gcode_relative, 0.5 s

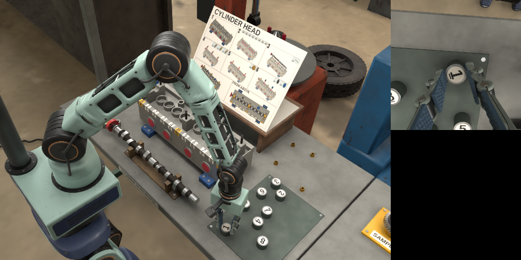R 323 -321 46, 0 -1 -100, -36 93 -1, 34. Base. Camera -175 -737 1120, 47 53 -71, 75 -66 0

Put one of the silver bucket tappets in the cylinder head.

G91 G1 X8.2 Y25.2 Z45.1 A0.0 B-0.1 C-5.2 S0.3
